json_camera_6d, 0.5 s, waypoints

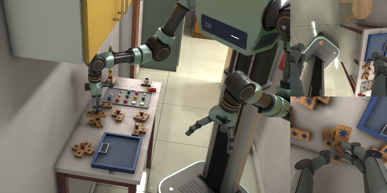R -224 52 1455, -5 84 54, 28 54 -80, 9, tips 0 -13 145, 12 13 146, -12 14 146. L 221 150 1093, -28 78 56, -93 -36 4, 126, tips 0 75 145, 12 -74 147, -12 -74 147. Base. Camera 961, 6 -84 -54
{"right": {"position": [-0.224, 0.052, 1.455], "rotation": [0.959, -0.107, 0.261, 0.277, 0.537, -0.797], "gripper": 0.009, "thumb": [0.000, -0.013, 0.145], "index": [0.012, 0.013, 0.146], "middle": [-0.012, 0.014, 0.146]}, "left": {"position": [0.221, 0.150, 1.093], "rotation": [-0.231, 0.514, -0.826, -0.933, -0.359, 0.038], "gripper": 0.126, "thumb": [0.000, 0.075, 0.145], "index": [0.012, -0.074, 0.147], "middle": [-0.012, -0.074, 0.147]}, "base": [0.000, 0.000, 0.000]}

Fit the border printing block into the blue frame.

{"right": {"position": [-0.224, 0.052, 1.456], "rotation": [0.959, -0.102, 0.264, 0.277, 0.533, -0.800], "gripper": 0.000, "thumb": [0.000, 0.001, 0.139], "index": [0.012, 0.003, 0.142], "middle": [-0.012, 0.001, 0.141]}, "left": {"position": [0.221, 0.150, 1.093], "rotation": [-0.231, 0.513, -0.826, -0.933, -0.358, 0.039], "gripper": 0.126, "thumb": [0.000, 0.075, 0.145], "index": [0.012, -0.074, 0.147], "middle": [-0.012, -0.074, 0.147]}, "base": [0.000, 0.000, 0.172]}
